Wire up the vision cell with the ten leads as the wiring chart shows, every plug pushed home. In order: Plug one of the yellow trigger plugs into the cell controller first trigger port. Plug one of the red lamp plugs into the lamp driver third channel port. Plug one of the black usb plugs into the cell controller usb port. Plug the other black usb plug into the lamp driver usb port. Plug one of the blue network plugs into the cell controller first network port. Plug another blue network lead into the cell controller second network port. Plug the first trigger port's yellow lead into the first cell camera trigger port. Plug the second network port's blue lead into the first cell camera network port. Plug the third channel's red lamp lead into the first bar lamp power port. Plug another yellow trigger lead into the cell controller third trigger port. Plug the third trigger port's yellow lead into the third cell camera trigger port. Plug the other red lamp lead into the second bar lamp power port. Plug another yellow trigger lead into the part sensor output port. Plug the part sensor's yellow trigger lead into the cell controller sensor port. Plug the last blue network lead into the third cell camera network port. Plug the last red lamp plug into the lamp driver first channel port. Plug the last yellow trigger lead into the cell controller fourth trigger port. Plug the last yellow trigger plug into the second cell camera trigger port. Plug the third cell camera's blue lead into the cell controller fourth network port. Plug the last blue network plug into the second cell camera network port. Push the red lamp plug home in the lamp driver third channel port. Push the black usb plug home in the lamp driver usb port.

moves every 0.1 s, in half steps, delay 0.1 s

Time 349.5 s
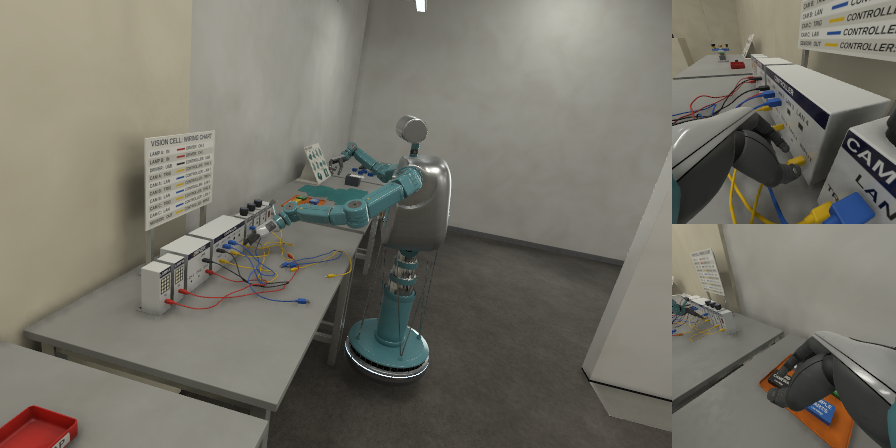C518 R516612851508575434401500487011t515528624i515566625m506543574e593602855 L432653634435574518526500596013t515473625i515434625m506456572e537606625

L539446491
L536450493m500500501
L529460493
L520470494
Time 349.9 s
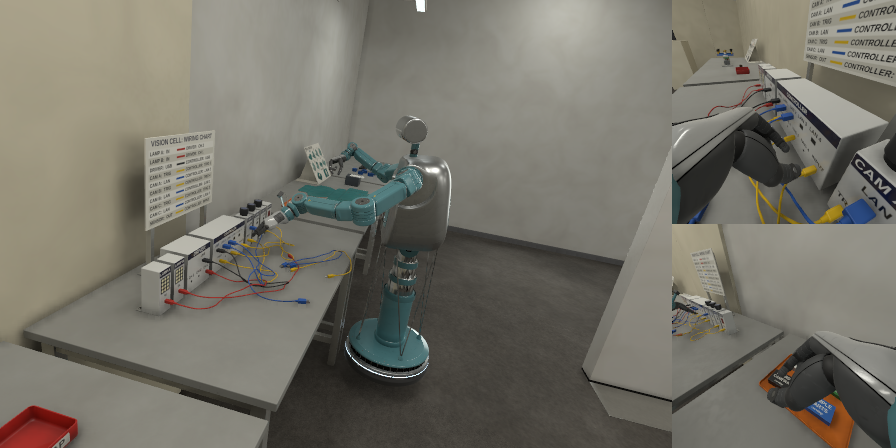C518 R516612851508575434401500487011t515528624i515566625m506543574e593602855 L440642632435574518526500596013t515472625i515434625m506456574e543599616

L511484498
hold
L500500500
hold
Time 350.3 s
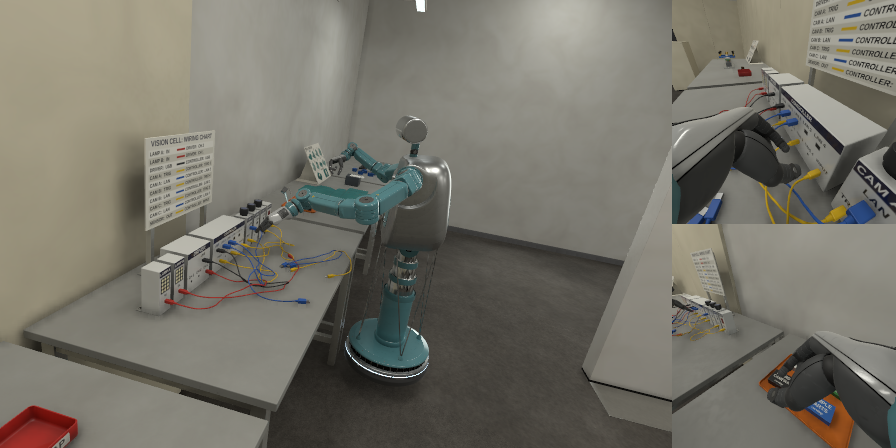C518 R516612851508575434401500487011t515528624i515566625m506543574e593602855 L443638632435574518526500596013t515472625i515434625m506456574e545597614

hold
B500502500
B499507500
B498514500
B498521500
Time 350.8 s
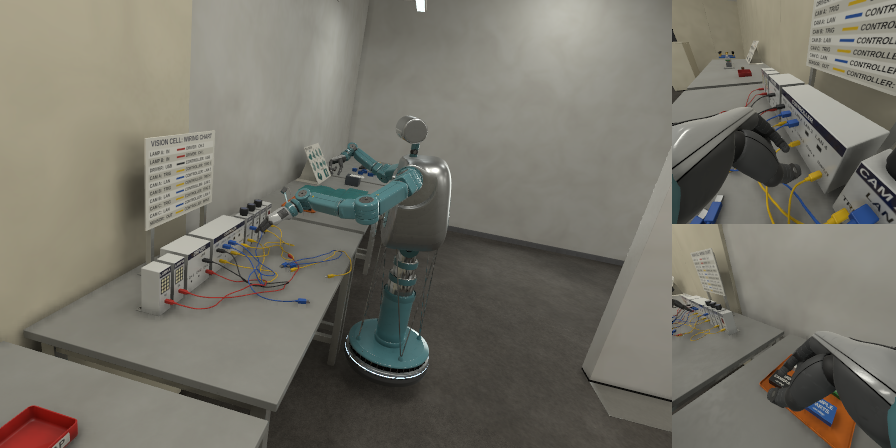C518 R516612850508574434401500487011t515528624i515566625m506543574e593602853 L443638630435574518526500596013t515472625i515434625m506456574e545597612

B498528500
B498535500
B497541500
B496546500
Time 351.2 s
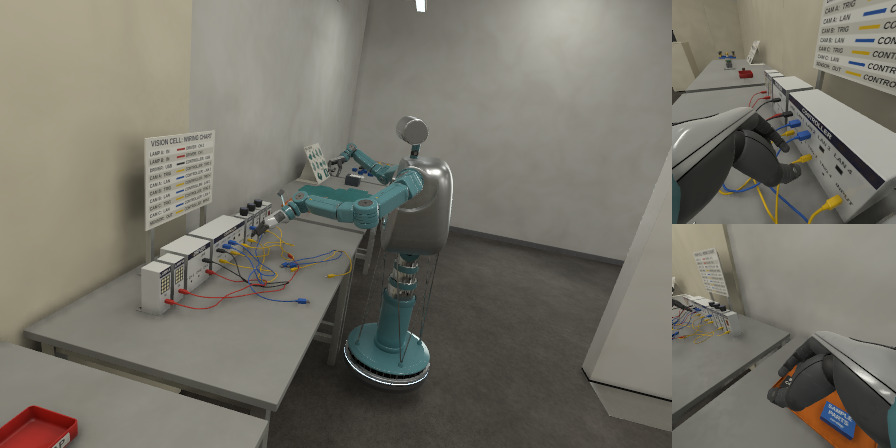C518 R514612836508574434401500487011t515528624i515566625m506543574e591602841 L441638616435574518526500596013t515472625i515434625m506456574e543597600

B495551500
B495556500
B495560500
B495563500
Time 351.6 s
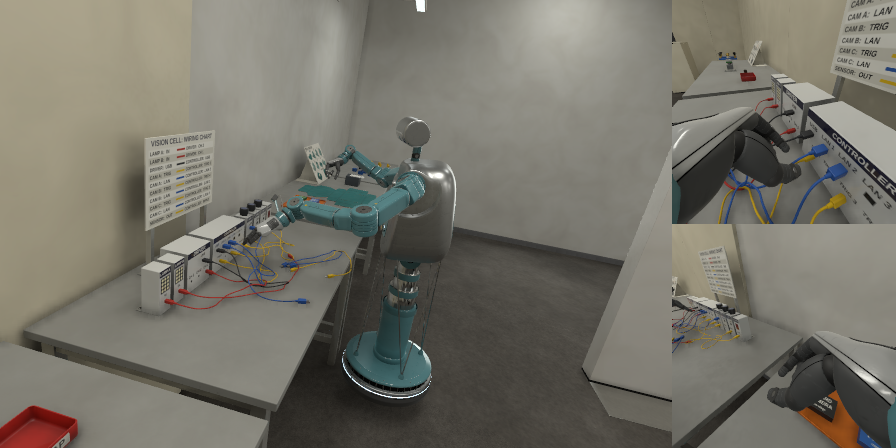C518 R511612812508574434401500487011t515528624i515566625m506543574e588602819 L438638593435574518526500596013t515472625i515434625m506456574e540597578

B495565500
B495567500
B494569500
B494569499
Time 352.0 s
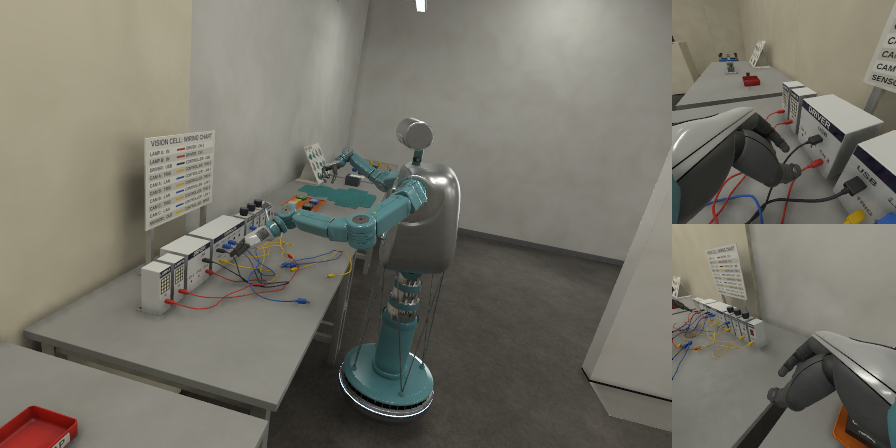C518 R507612782508575434401500487011t515528624i515566625m506543574e584602790 L433638563435574518526500596013t515472625i515434625m506456574e536597549

B494569499
B495568500
L500500500 B495566500
B495564500
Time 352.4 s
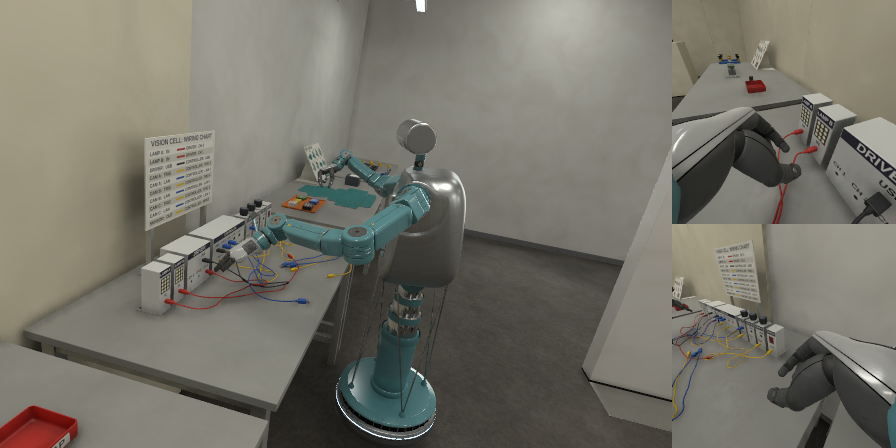C518 R503612752508575434401500487011t515528624i515566625m506543574e580602759 L429638532435574518527500596013t515472625i515434625m506456574e531597518

B495560500
B495556500
B495552500
B496547500
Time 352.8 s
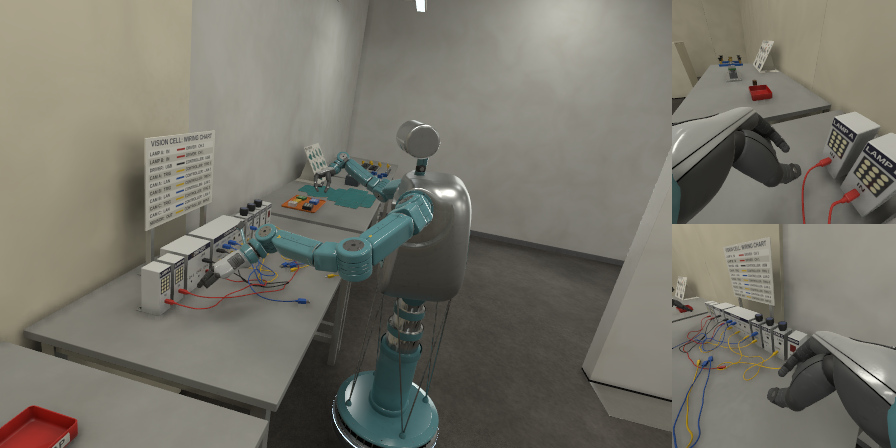C518 R499612725508575434401500487011t515528624i515566625m506543574e576602731 L425638506435574518527500596013t515472625i515434625m506456574e528597490

B497542500
B497536500
B498529500
B498522500
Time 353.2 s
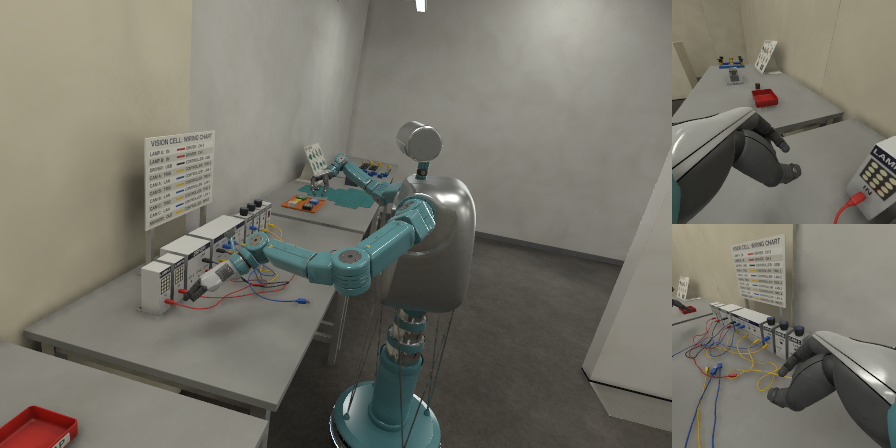C518 R496612707508575434401500487011t515528624i515566625m506543574e574602712 L423638488435574518527500596013t515472625i515434625m506456574e525597471

B499515500
B499508500
hold
hold
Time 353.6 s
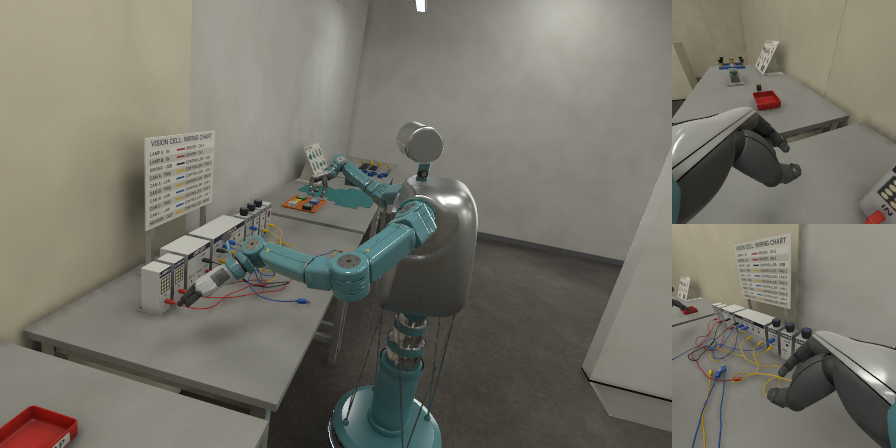C518 R496612701508575434401500487011t515528624i515566625m506543574e573602705 L422638482435574518527500596013t515472625i515434625m506456574e524597464

hold
hold
hold
hold
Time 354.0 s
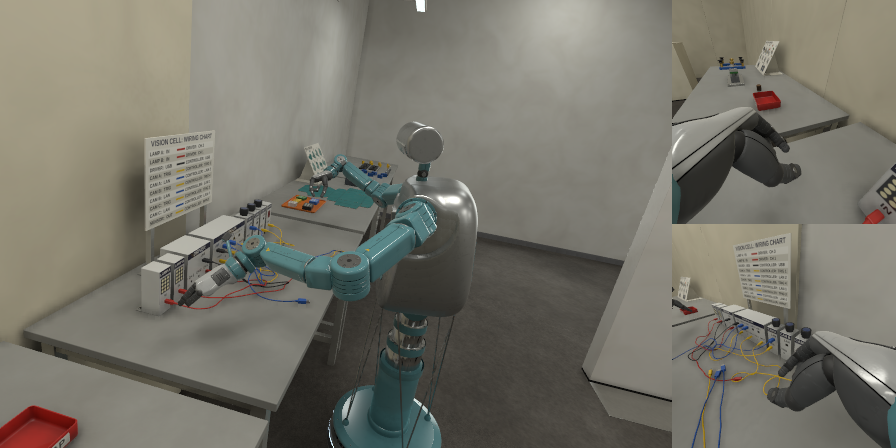C518 R496612702508575434401500487011t515528624i515566625m506543574e573602705 L422638482435574518527500596013t515472625i515434625m506456574e524597464

hold
R496508483500504500500t500497500i500502500 L504496502500508500500
R493518464500510500500 L508492504500516500500
R492528448500516500500i500502500 L514488507500522500500
R489534436500520500500 L515486509500528500500
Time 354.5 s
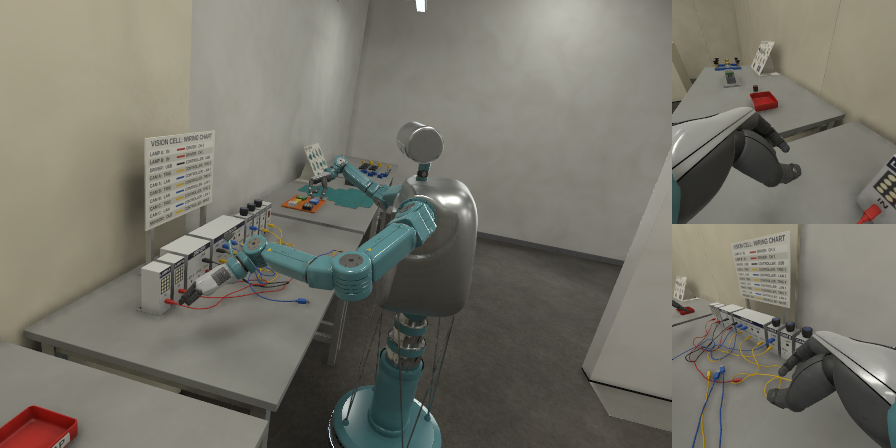C518 R495614698506575434400500491014t514526624i515567625m506543574e575605705 L423637483436574522532500595013t515472625i515434625m506456574e526596462

R487540422500522500500t501500500 L517484511500534500500
R486544413498524501500 L518482512500536500500
R485546412498524501500 L519482514500538500500
R482546411500524500500 L519482514500540500500
